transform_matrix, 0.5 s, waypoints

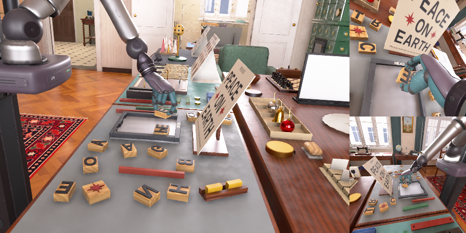R 504 77 78, -1 -2 -100, 88 -48 0, 47, tips 15 16 124, 24 78 126, 6 78 125, -10 42 56, -22 42 51. Base. Camera 579 -901 434, -3 93 -36, 100 5 5
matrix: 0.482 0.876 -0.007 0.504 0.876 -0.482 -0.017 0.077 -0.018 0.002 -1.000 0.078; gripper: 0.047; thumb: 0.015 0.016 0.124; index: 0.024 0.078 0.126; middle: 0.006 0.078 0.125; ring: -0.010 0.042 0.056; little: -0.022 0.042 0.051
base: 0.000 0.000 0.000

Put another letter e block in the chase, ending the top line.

matrix: 0.005 1.000 -0.001 0.509 1.000 -0.005 -0.011 0.142 -0.011 -0.001 -1.000 0.065; gripper: 0.032; thumb: 0.016 0.028 0.122; index: 0.023 0.072 0.124; middle: 0.006 0.071 0.124
